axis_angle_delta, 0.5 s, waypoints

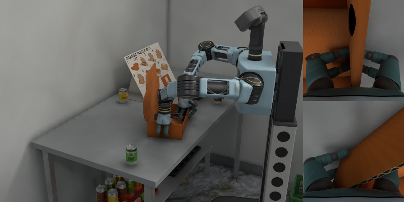R 383 -119 0, 0 -1 -100, 67 74 -1, 6, tips 19 -16 107, 19 6 107, -19 10 108, -19 -17 108. L 457 122 4, 0 6 -100, 2 100 6, 7, tips 19 10 107, 19 -12 107, -19 -12 107, -19 10 107. Base. Camera 163 1829 922, 19 -90 -38, -98 -20 0

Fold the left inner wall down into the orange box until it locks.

right position: -0.1 -0.1 -0.7; rotation: 0.08 0.73 0.68 0.9; gripper: 0.0; thumb: 0.0 0.4 -0.3; index: 0.0 -0.9 -0.6; middle: 0.0 -0.9 -0.7; ring: 0.0 1.0 -0.7
left position: 0.0 0.0 -1.7; rotation: -1.00 0.02 -0.09 0.4; gripper: 0.4; thumb: 0.0 0.0 0.0; index: 0.0 0.2 -0.1; middle: 0.0 0.1 -0.1; ring: 0.0 -0.2 -0.1
base: 0.0 0.0 0.0
